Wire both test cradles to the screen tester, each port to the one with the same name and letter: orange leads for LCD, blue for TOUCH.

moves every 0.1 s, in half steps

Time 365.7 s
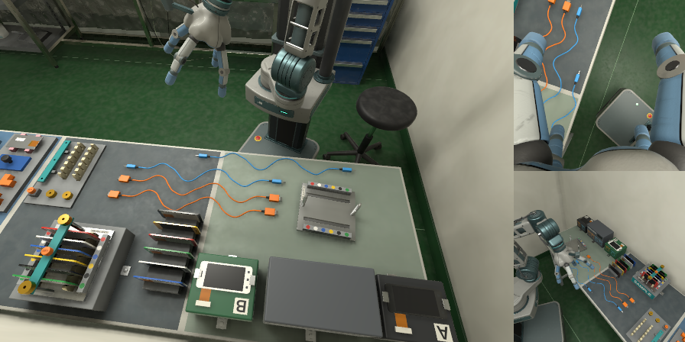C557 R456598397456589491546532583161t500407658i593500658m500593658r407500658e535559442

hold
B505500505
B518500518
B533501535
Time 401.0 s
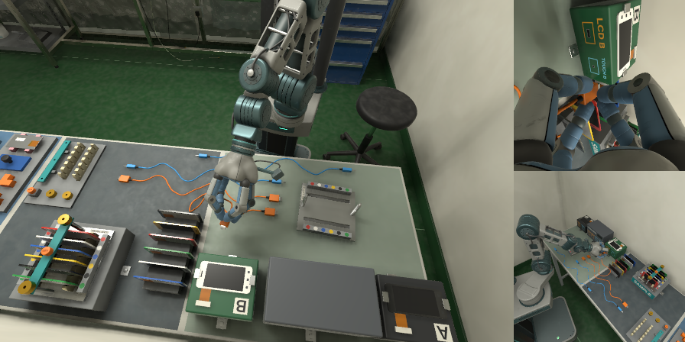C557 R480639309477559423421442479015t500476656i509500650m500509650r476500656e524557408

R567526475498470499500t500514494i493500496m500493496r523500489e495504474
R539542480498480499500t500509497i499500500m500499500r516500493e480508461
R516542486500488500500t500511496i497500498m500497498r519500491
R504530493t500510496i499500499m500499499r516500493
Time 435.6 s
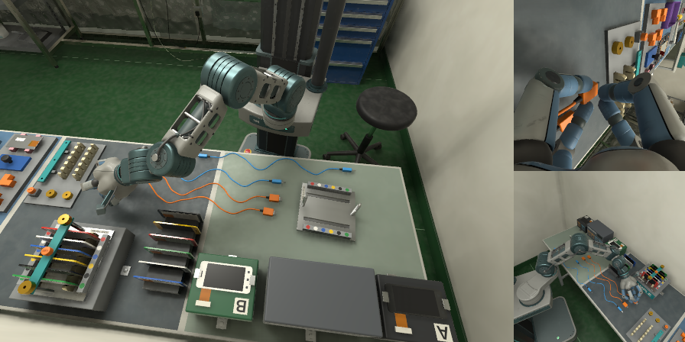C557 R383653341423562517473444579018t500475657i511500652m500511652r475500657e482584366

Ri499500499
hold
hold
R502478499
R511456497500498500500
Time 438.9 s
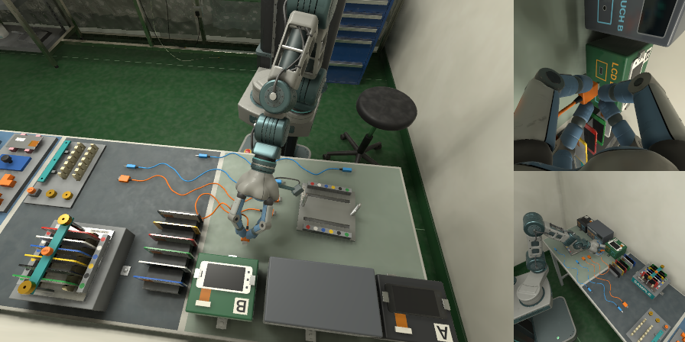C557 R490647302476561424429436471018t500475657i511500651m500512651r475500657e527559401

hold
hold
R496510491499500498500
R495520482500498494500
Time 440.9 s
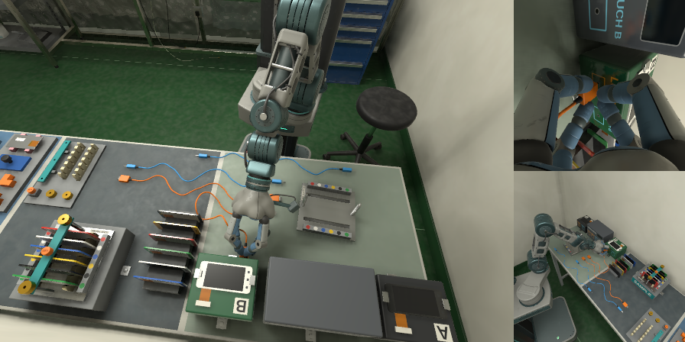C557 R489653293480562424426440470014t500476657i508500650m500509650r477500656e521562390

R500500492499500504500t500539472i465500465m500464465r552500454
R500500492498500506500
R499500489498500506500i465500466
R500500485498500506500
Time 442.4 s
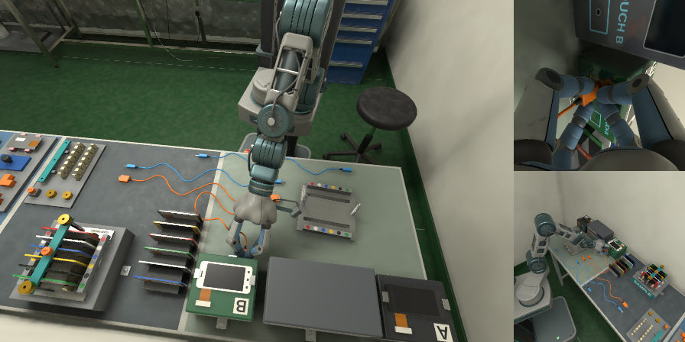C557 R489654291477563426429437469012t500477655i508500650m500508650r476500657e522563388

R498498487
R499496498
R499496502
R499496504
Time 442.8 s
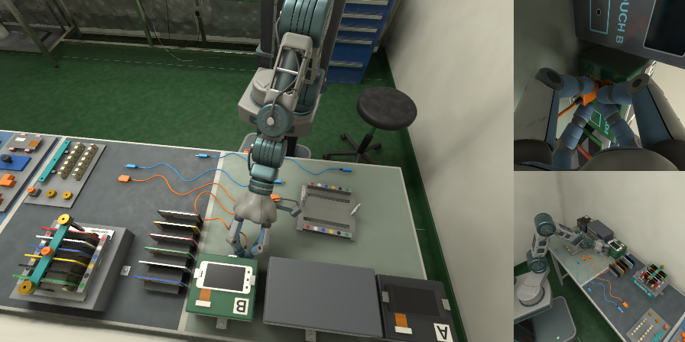C557 R489653291477561425429436470012t500477655i508500650m500508650r476500657e522563389

R500496500498500499500
R499498496
hold
hold
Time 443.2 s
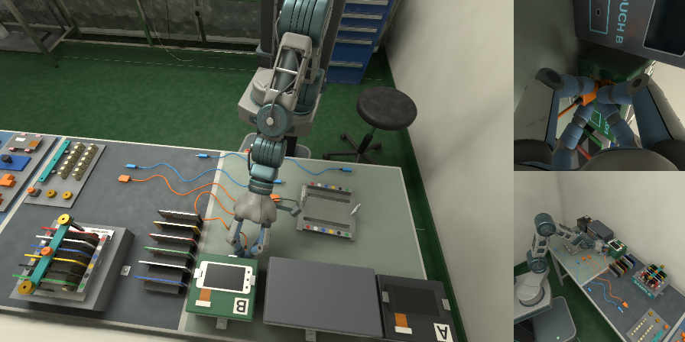C557 R489653291477561425429436470012t500477655i508500650m500508650r476500657e522563389

R500500500500500500500
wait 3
Rt500537474r552500453
Rt500530481i473500476m500473476r545500465
R499498498t500510494i497500496m500497496r521500488
R499498498498500499500t500491501i522500506m500522506r494500499
Rt500488502i527500507m500527507r488500501
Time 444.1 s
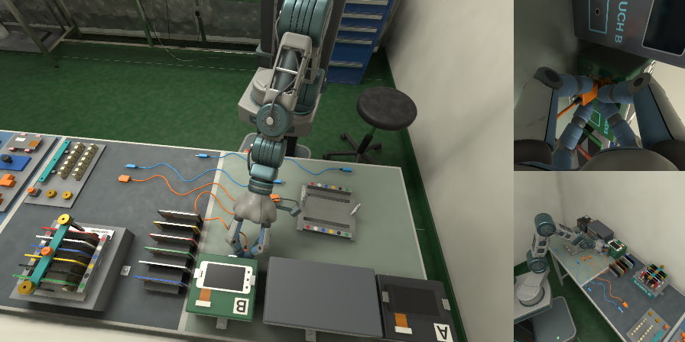C557 R489653291477561424429436470019t500475655i511500650m500512651r475500656e522563389

R500500500t500487502r487500501
Ri525500507m500523506r488500501
Rt500498501i525500507m500521506r491500501
Rt500501500i527500507m500523506
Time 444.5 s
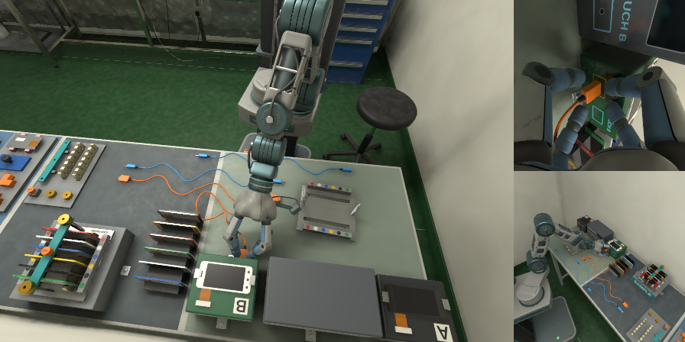C557 R489654293477562425429437470044t500462658i522500652m500525653r463500657e522563390

R499496489t500502500i528500507m500524506
R500496494i530500507m500524506
R500492500i531500507m500524506r499500501
R500488508500494500500i530500507m500522505
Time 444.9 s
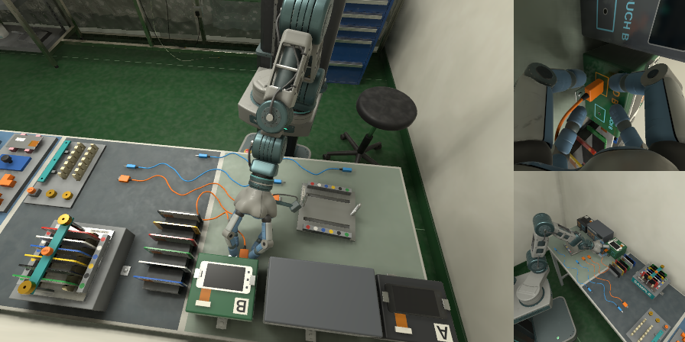C557 R489653295477561424429436470053t500464658i531500655m500536657r461500658e523562391

R499486510500484500500i528500506m500519504r501500501
R497486510499476498500m500512502r501500500
R498486508499470498500m500500501r502500499
R499486510501464498500i511500501m500487498r502500499
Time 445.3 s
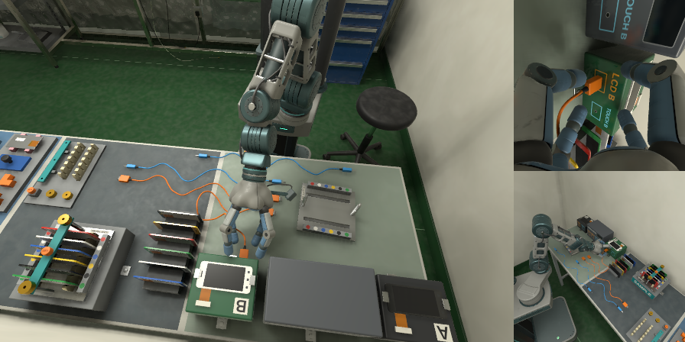C557 R490650297489561421434437460069t500464658i554500661m500552660r462500658e518560394

R498488514503462497500i490500498m500485497
R496486515501462496500i481500497m500488497r501500500
R498486514501462496500i481500497r501500500
R498488516501462496500i488500498
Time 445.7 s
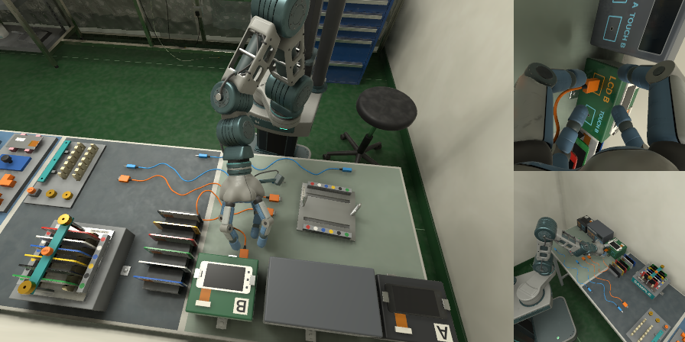C557 R490647300511562422446438443054t500464658i542500659m500537658r464500657e508560395

R498492516501460496500
R499494518501460496500m500499500
R499496518501462496500
R499498518501462496500
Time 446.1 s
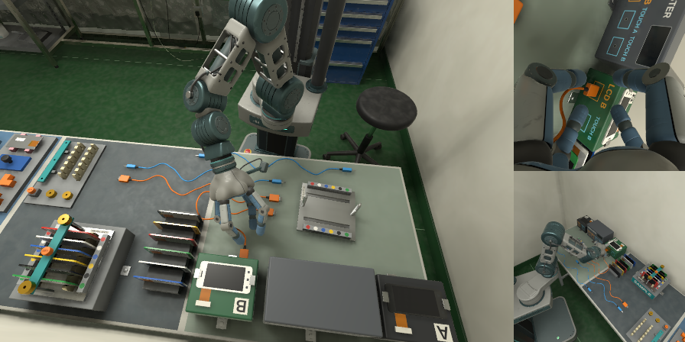C557 R490646304533562429462440429053t500464658i536500658m500536657r464500657e496561392

R497502518503462497500
R497504518502462499500
R499506518502462499500
R499506516503464497500
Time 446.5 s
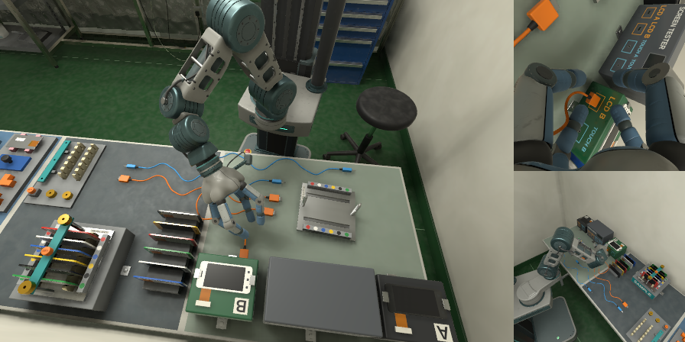C557 R490647308552563443483442421053t500464658i536500658m500536657r464500657e484565388

R498506514503464497500
R500508515502464499500
R500510515502462499500
R501510513502462499500
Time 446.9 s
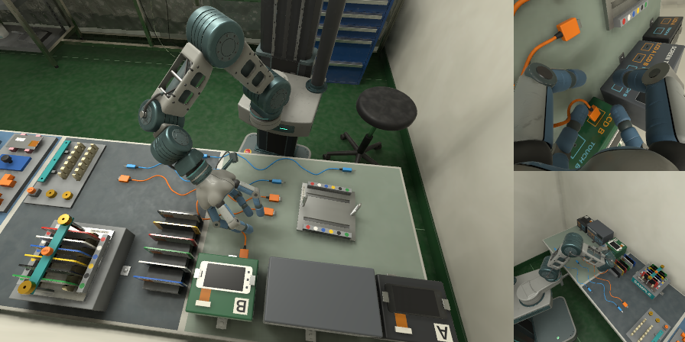C557 R491648312566563460504444418053t500464658i536500658m500536657r464500657e473570382

R501512513502464499500
R505512512502464499500
R506514510502468499500
R504514507502476499500e470526475
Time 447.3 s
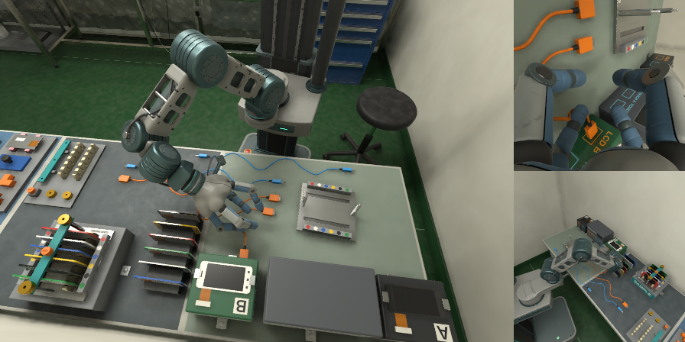C557 R492651315575564482527445421053t500464658i536500658m500536657r464500657e463579373

R506516508500484500500e479512486
R507516510500492500500e491504495
R507512506
hold
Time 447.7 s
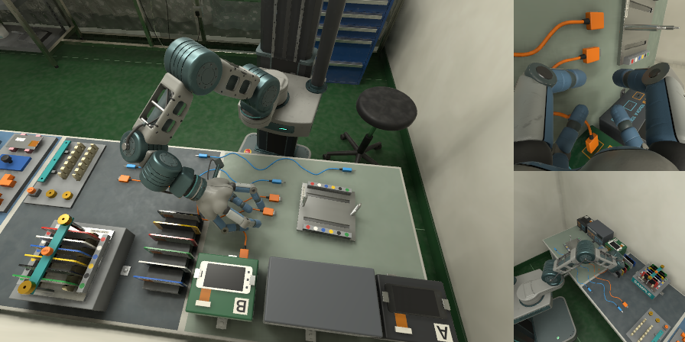C557 R493654317576564486531445422053t500464658i536500658m500536657r464500657e462580373

R500500500500500500500
hold
R502500501
R512502510
R528506520500502500500
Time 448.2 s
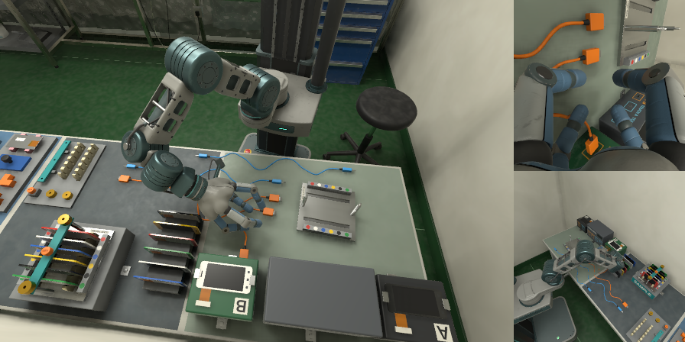C557 R494654317576563486531445422053t500464658i536500658m500536657r464500657e463579373

R542510528500504500500
R549514533
R542518528502502501500r501500500
R528518518
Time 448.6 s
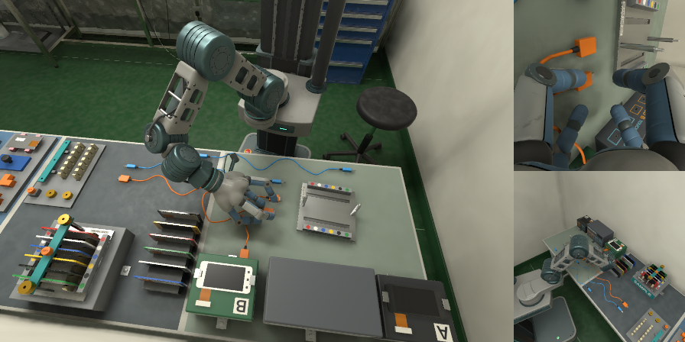C557 R503657323576563484530445422053t500464658i536500658m500536657r464500657e470573377

R514516510
R505512505
R502506501500500500500
Rr499500500
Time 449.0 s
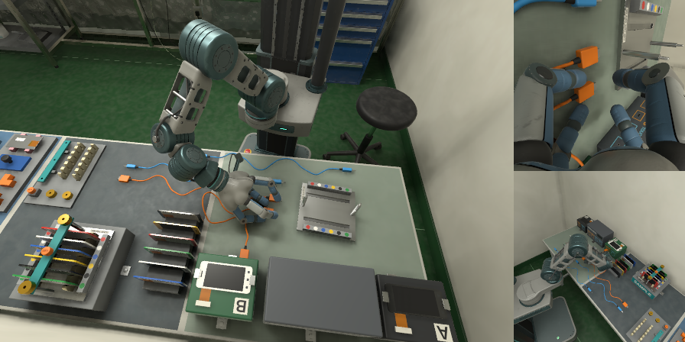C557 R505660325576564484529446421052t500465657i536500658m500536657r465500657e471573377

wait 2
R500504500t500509500i489500500m500490500r509500500
R500508500t500512500i487500499m500488500r511500500
R500510500t500512500i487500499m500488500r511500500
R500508500t500512500i487500500m500488500r512500500
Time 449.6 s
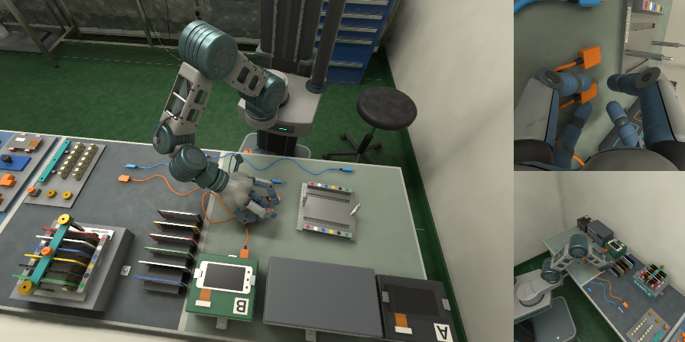C557 R505661325576564484530446422033t500474658i525500657m500526658r473500657e471573377

R500506500t500505498i493500498m500493498r507500498
Rt500516493i480500491m500480490r522500490
R502504501t500526486i470500481m500469481r536500479
R502496501t500528485i470500480m500470480r539500476
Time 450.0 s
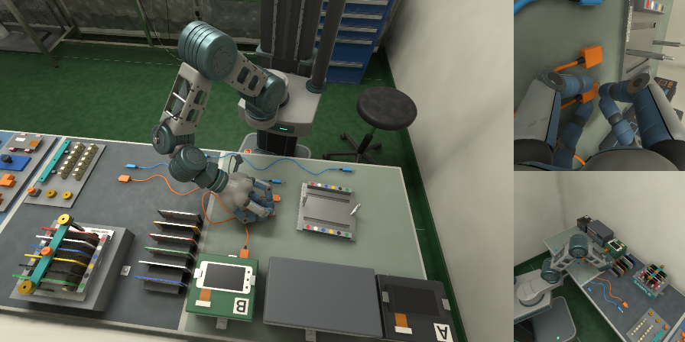C557 R504661325576564484529445422015t500476658i509500652m500510652r475500658e471573377

R502482501i478500485m500478485r538500477
R502468501t500524487i482500488m500482488r535500480
R499464502t500518491i490500494m500489494r528500486
R500468500t500513494i496500498m500496498r521500491
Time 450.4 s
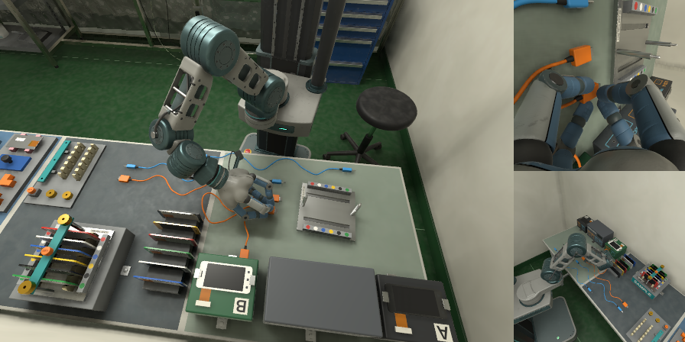C557 R505656325575564484530446421013t500478657i509500652m500509652r474500658e472571378

R500480500
hold
Rm500494497
R498500499
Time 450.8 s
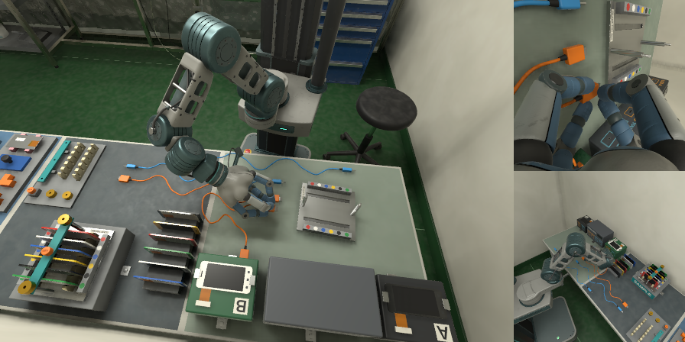C557 R505653325576564485530446421014t500478657i510500653m500510653r473500659e473571379

R498496499
R501478498
R505458497500502500500
R517450490500512500500
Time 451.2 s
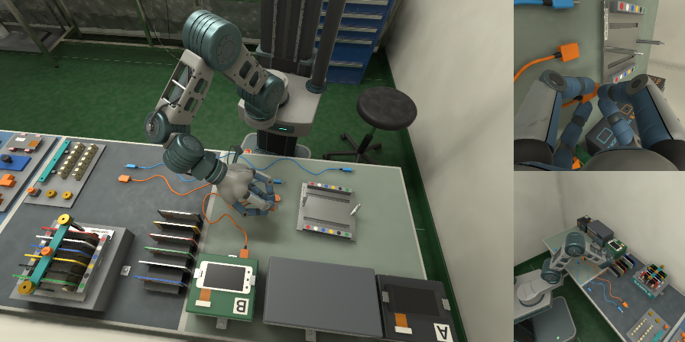C557 R505649325575564484529446421013t500479657i510500653m500511653r473500659e474569381

R530456483500522500500
R535472479500530500500
R533486478500536500500
R533492478500538500500
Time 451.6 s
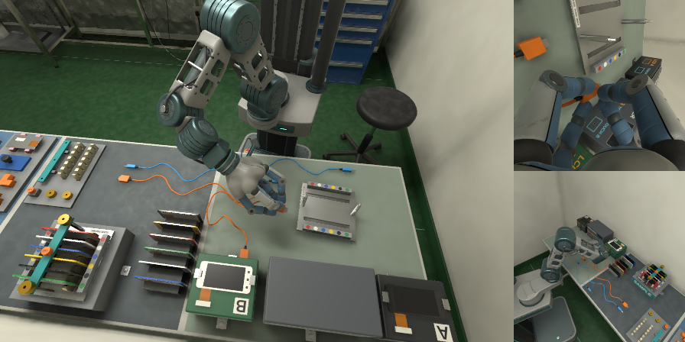C557 R511642320570564469512446417012t500479657i510500653m500511653r472500660e484563388

R535494479499538502500t500512495i493500496m500492496r526500487
R535494481499538502500t500514494i489500494m500489494r530500485
R535494481500540500500t500517492i486500491m500486491r533501482
R535494479500540500500t500519490i483500489m500483489r536501479
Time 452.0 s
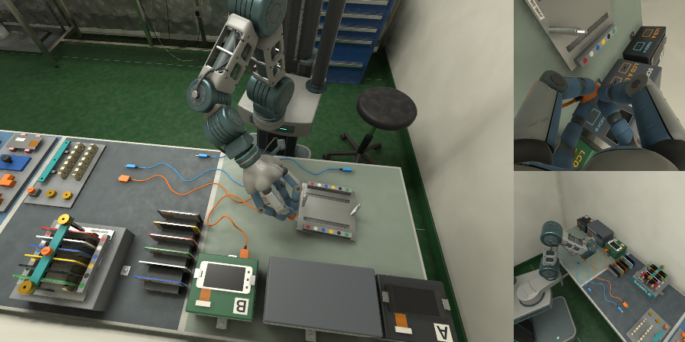C557 R518641315558564450488446417011t500480657i509500653m500510653r472500660e499559396

R537494479499538502500t500521489i481500486m500481486r539501476
R535494479499538502500t500522488i479500485m500478485r542501474
R535494479500538500500r542501474
R535494479500540500500i479500485r542501474
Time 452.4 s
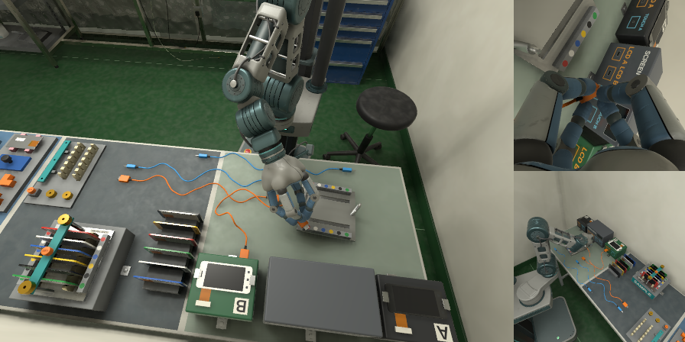C557 R526640310542564436465446423010t500481657i509500652m500509652r473500659e514557404

R536494477499540502500m500479485r542501474
R536494477501538502500
R536494477501538502500r542501474
R536494477499540502500t500523487
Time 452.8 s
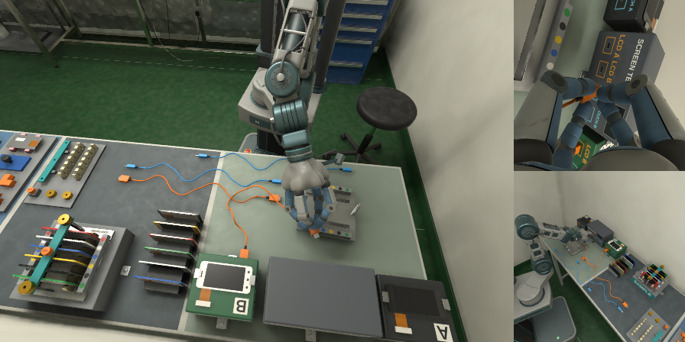C557 R533639305522565427446446436010t500481657i509500652m500509652r473500659e527557411

R537494479500540500500
R533504478500540500500
R529516477501538502500
R522528481499532502500
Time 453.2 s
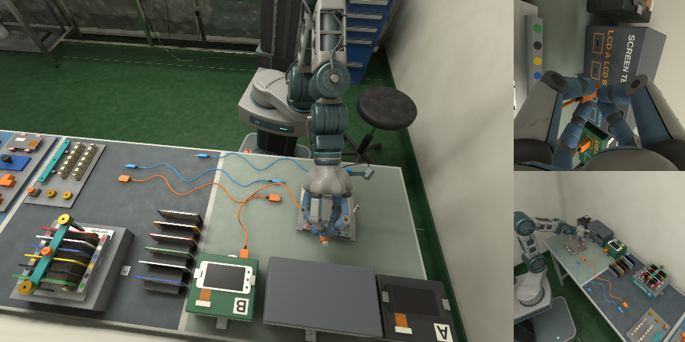C557 R539640300500565424430446453009t500481657i509500652m500509652r472500660e537558410

R512534487499524502500
R503536490500514500500
R502530492
R501516496
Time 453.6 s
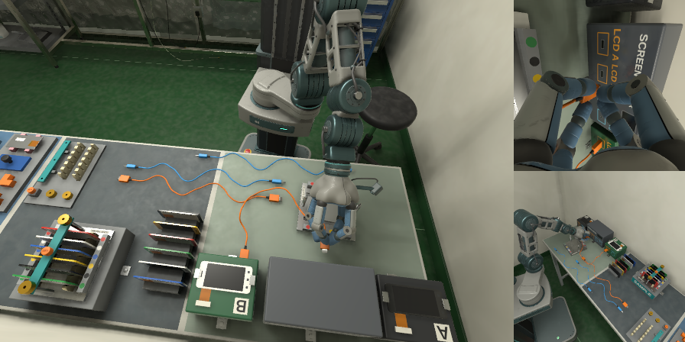C557 R540646298492565424425446462009t500481656i509500652m500509652r472500660e542559403

R500506500
hold
hold
hold
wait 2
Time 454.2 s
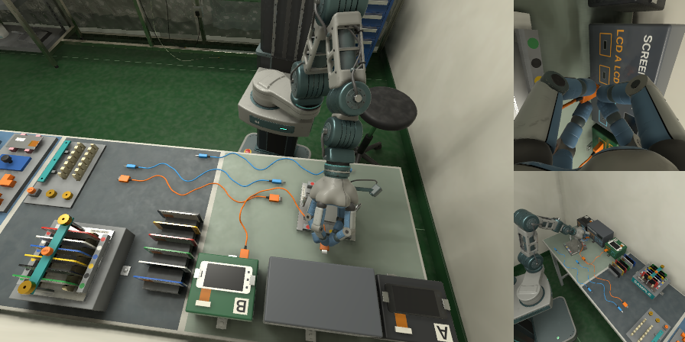C557 R540647298492565424425446462009t500481656i509500652m500509652r472500660e542560403

R498494506
R497486512
R493480517500494500500
R491480518502488501500
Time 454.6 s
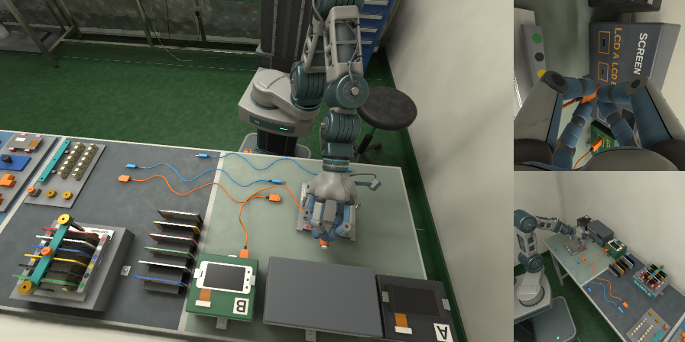C557 R539644300494565424426446460009t500481656i509500652m500509652r472500660e541559406

R483480516500482500500
R477480516500476500500
R470480518500470500500
R465482521500466500500e464496517
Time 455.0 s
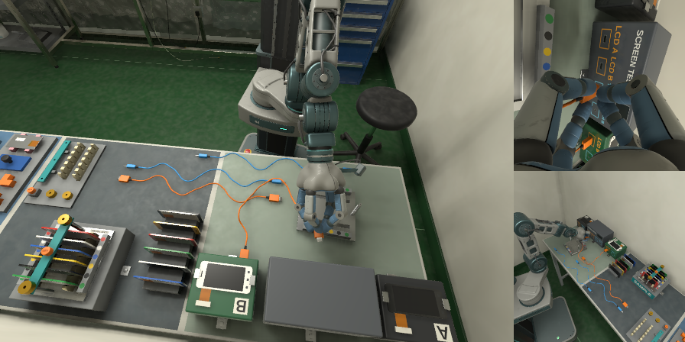C557 R535640304508565424435445447009t500481656i509500652m500509652r472500660e534557413

R460486524500464500500
R460490524501462498500
R458494523501462498500
R457496525501462498500
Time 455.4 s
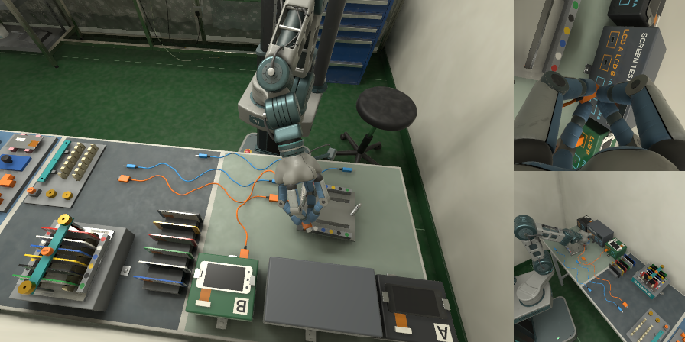C557 R527638310527565429451445432009t500481656i509500652m500509652r472500660e525557413

R459498526500462500500
R457502525501462498500
R458504523501462498500
R458506523501462498500
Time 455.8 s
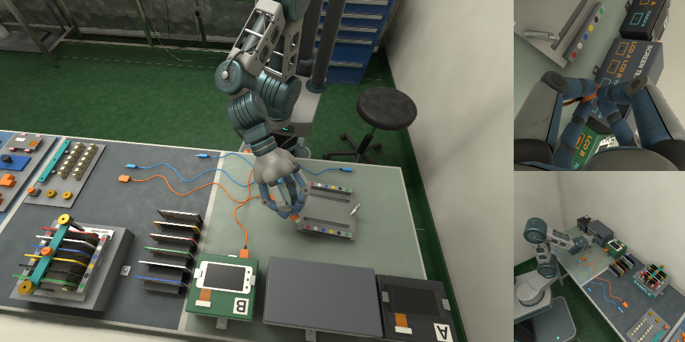C557 R518638315546565439472445421009t500481656i509500652m500509652r472500660e512557406

R460510524501462498500
R460516522501462498500
R463522521498464499500
R468528518498464499500
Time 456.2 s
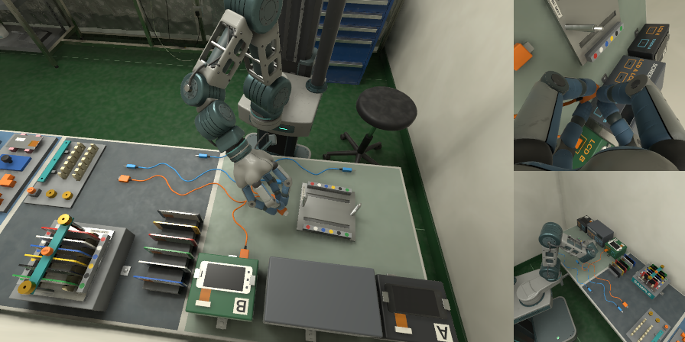C557 R510643321562564455497445417009t500481656i509500652m500509652r472500660e491559395

R473532515501464498500
R476538512502464499500
R480542511500464500500
R485542508500464500500
